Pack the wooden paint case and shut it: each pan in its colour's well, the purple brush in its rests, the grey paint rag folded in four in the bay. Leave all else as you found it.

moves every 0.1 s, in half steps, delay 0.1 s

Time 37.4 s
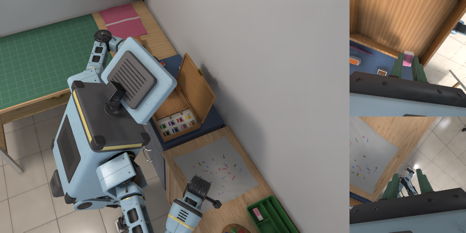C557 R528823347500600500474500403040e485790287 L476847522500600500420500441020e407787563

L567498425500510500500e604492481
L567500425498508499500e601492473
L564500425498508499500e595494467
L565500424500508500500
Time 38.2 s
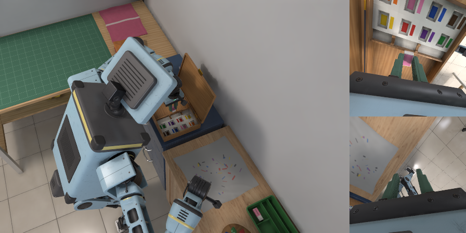C557 R528823347500600500474500403040e485790287 L505847488500600500412500452020e452786548

L563500427500508500500
L558504433500508497500
L548512446498506499500
L530520467
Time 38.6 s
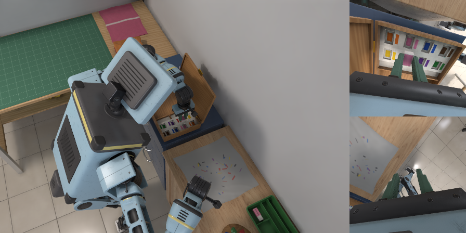C557 R528823346500600500474500403040e485791287 L518847472500600500410500457020e468786534

L515524484500502500500
L505518494
L501506498
hold
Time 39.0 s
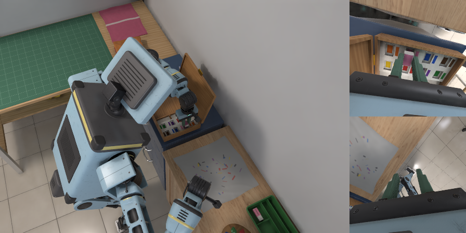C557 R528823347500600500474500403040e485791287 L521851469499600500409499458020e472789529

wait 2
L500500500
L498504499
L497508498
L496510495
L498510496
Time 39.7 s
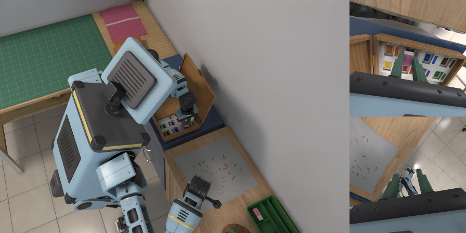C557 R528823347500600500474500403040e485791287 L521852469499600500409499458020e472790529

L498512499
L498512499
L498508499
L500506500
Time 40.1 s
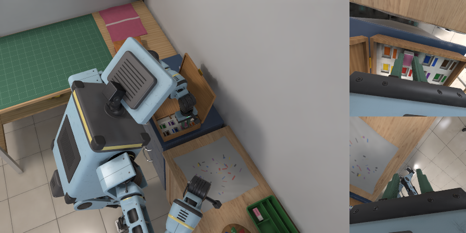C557 R528823347500600500474500403040e485791287 L521855468500600500409500458020e472791528

L500506500
L500510500e500498500
L500512500
L500508500
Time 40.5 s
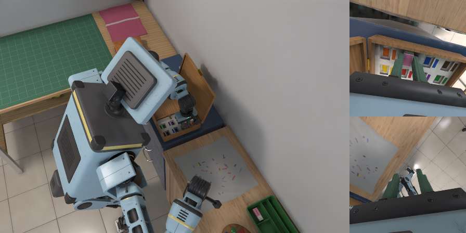C557 R528823347500600500474500403040e485791287 L520856468499600500409499458020e472792528

hold
hold
L500500500
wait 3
L500500500500500500510
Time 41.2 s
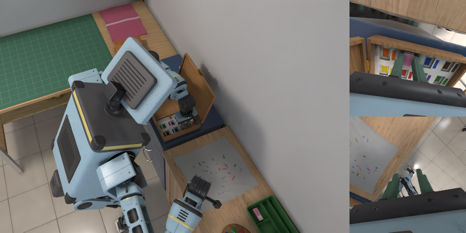C557 R528823347500600500474500403040e485791287 L520857468499600500409500458020e472792528

L500500500500500500508
hold
hold
L500496500
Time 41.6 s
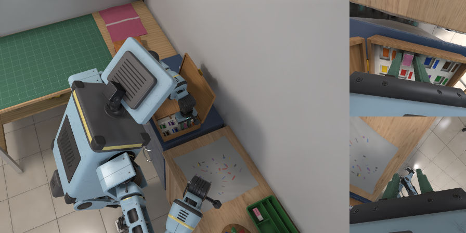C557 R528823347500600500474500403040e485791287 L520857468500600500409500458028e472792528

L498478503
L490464513
L472464534
L455472556500502500500
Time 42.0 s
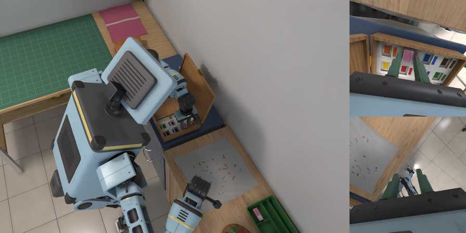C557 R528823346500600500474500403040e485791287 L520852469500600500409500458028e471790530

L444484571e437486567
L437496577e429490567
L434500581500500500500e421496565
L434500581e413500562
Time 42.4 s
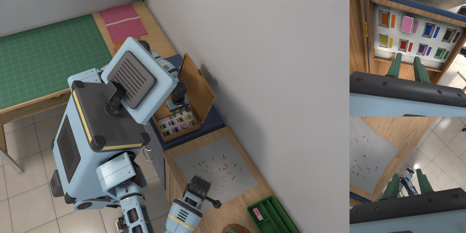C557 R528823347500600500474500403040e485791287 L508849484500600500409500459028e458787544

L436498582e408498556
L436502582e405500549
L436502582e400502542
L434500581e400502532
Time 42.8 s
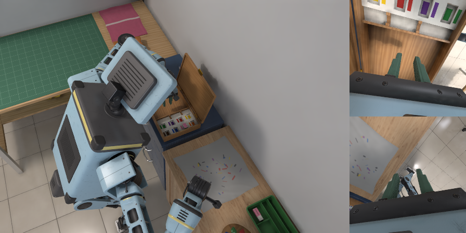C557 R528823347500600500474500403040e485791287 L493849502501600499409500459028e437787556

L434500581502502501500
L434502581
L434500583
L436500582
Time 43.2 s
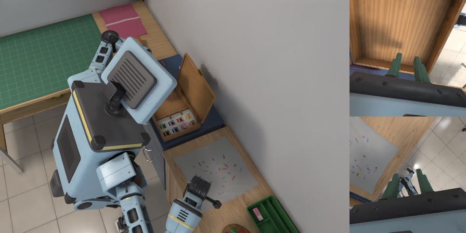C557 R528823347500600500474500403040e485790286 L479849520501600500408500460028e414788563

L434500581
L434500581
L436500582
L436500582
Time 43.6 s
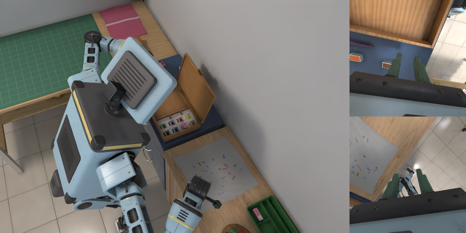C557 R528823347500600500474500403040e485790286 L465849539501600500408500460028e390789562

L434500581
L435500579
L437502580
L441506575500502503500e451508478
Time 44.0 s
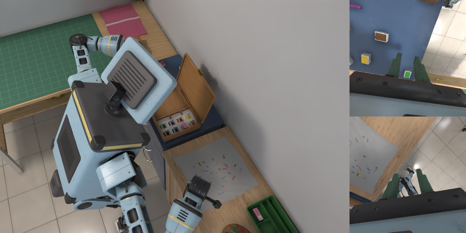C557 R528823347500600500474500403040e485790286 L450849557501600499408501460028e372789557

L449514564
L463524545
L479534524
L493534510
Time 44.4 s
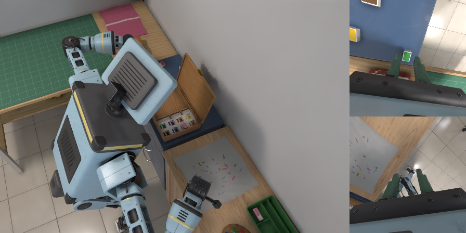C557 R528823347500600500474500403040e485791287 L439852571500600499408500461028e364790553

L498520503
hold
hold
Re496486499 L502512501500500500509e505486504
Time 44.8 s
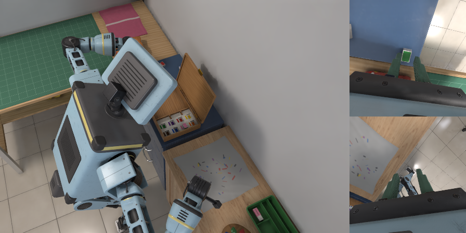C557 R528823347500600500474500403040e485791287 L438857572500600500408500461028e364790553

L502524504
L502528504
L500524503
L502510501
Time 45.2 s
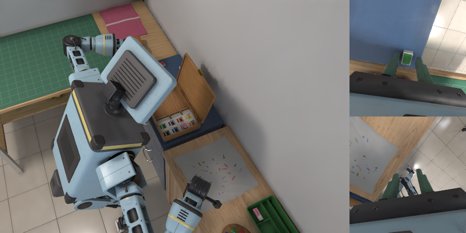C557 R528824347500600500474500403040e484790286 L439861573500600499408499461037e365789554

hold
L500500500
hold
L500500500500498500462
hold
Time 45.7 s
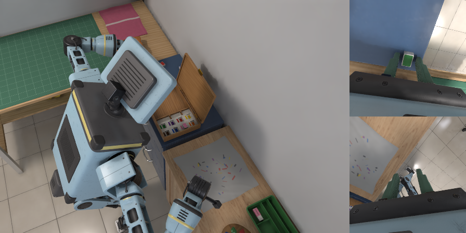C557 R528823347500600500474500403040e484790286 L439862573500600500408500461037e366789554

hold
hold
L500496500
L500476500
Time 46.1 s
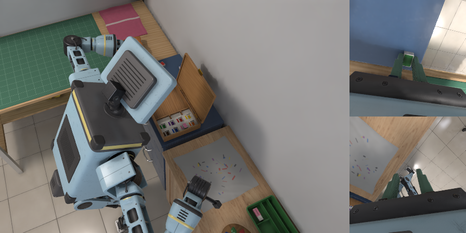C557 R528823347500600500474500403040e484790286 L439862573500600500408500460020e366789554

L501452498
L504440491
L510442477500500500500
L525458451
